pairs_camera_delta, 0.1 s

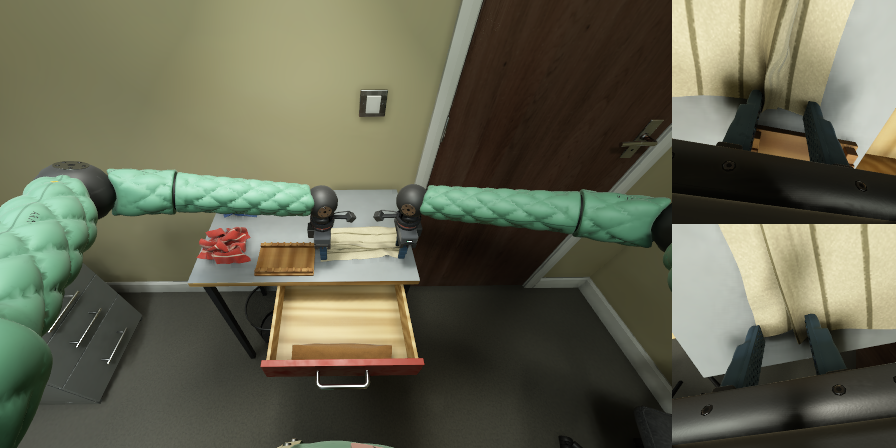R 208 81 891, 1 69 72, 0 -72 69, 40. L -39 84 889, 0 69 72, 0 72 -69, 40. Base. Head 0 46. Camera 1517, 0 -69 -72

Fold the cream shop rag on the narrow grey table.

R: position x=+0 y=-4 z=-3 rotation rx=-0.1 ry=+0.0 rz=+0.0 grip=-1 | L: position x=+0 y=-5 z=-4 | base forward=+0 left=+0 turn_left=+0.0
